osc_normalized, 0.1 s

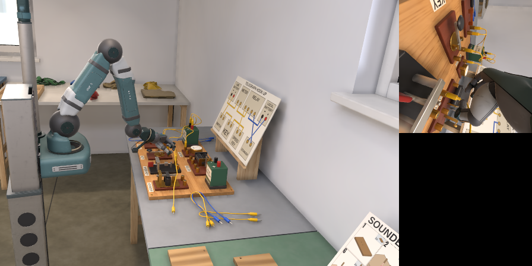R 545 36 99, 68 -47 -57, 59 81 3, 11, tips 18 28 106, 18 66 108, 6 43 74. Base. Camera 0 -1443 755, 39 86 -33, 92 -39 7

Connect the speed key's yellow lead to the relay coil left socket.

[0.000, -0.110, 0.098, 0.013, 0.028, -0.077, 0.76, 0.000, 0.000, 0.000, 0.000, 0.000, 0.000, 0.000, 0.000, 0.000, 0.000, 0.000, 0.000]
